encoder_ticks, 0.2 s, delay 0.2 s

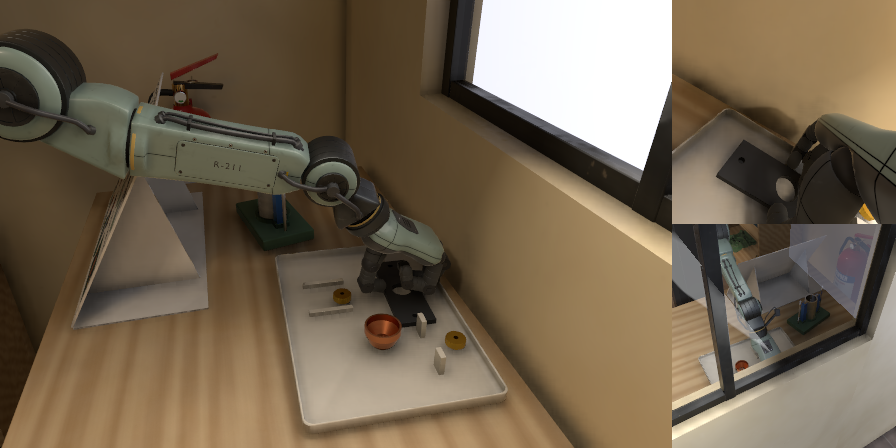R joints 5 47 29 8 -40 -4, 846 -26 809, -1 10 -99, 100 -7 -2, 30, tips 21 22 131, 22 90 131, 8 52 85, -13 49 76. Torso joints 689. Camera 590 -630 1289, 21 85 -49, 97 -24 0
2109,2587,2374,2141,1592,2006,30,21,22,131,22,90,131,8,52,85,-13,49,76,689

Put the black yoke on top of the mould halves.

2109,2573,2421,2136,1560,2013,15,22,28,130,23,85,130,8,52,84,-13,50,75,689
